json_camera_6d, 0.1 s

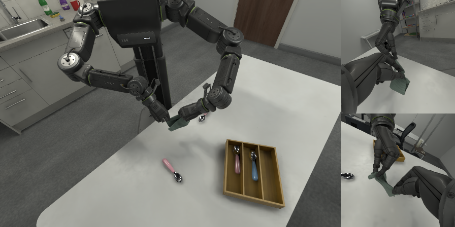R -14 22 728, 32 48 82, 55 60 -57, 0, tips 13 34 106, 14 45 106, 5 38 53, -8 36 47, -18 35 42. L 63 6 740, -15 31 94, 95 -23 22, 0, tips 15 -38 105, 18 -53 106, 6 -38 52, -8 -36 47, -18 -35 42. Camera 714, -10 -64 -76
{"right": {"position": [-0.014, 0.022, 0.728], "rotation": [0.768, -0.636, 0.073, 0.554, 0.604, -0.573], "gripper": 0.000, "thumb": [0.013, 0.034, 0.106], "index": [0.014, 0.045, 0.106], "middle": [0.005, 0.038, 0.053], "ring": [-0.008, 0.036, 0.047], "little": [-0.018, 0.035, 0.042]}, "left": {"position": [0.063, 0.006, 0.740], "rotation": [-0.284, -0.922, 0.264, 0.948, -0.228, 0.223], "gripper": 0.000, "thumb": [0.015, -0.038, 0.105], "index": [0.018, -0.053, 0.106], "middle": [0.006, -0.038, 0.052], "ring": [-0.008, -0.036, 0.047], "little": [-0.018, -0.035, 0.042]}}

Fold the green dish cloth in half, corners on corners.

{"right": {"position": [-0.015, 0.015, 0.724], "rotation": [0.768, -0.636, 0.074, 0.554, 0.603, -0.574], "gripper": 0.000, "thumb": [0.015, 0.060, 0.095], "index": [0.018, 0.021, 0.095], "middle": [0.005, 0.038, 0.053], "ring": [-0.008, 0.035, 0.048], "little": [-0.018, 0.035, 0.042]}, "left": {"position": [0.061, -0.001, 0.736], "rotation": [-0.284, -0.921, 0.268, 0.948, -0.228, 0.222], "gripper": 0.000, "thumb": [0.014, -0.059, 0.096], "index": [0.016, -0.031, 0.097], "middle": [0.006, -0.038, 0.052], "ring": [-0.009, -0.036, 0.046], "little": [-0.018, -0.034, 0.043]}}
